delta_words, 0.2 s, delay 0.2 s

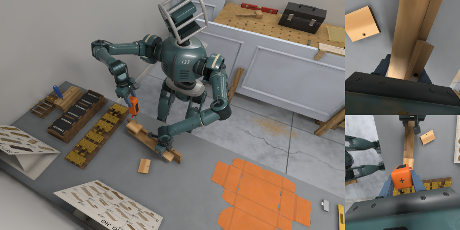R -197 740 645, 18 98 -8, -37 -1 -93, 42. L -28 1004 486, 0 100 0, 60 0 80, 58. Base. Camera 1067, 2 80 60, 100 -2 0

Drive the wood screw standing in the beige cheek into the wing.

R left 1 down 15 cw 1 close 10 L right 0 tipaway 0 close 40
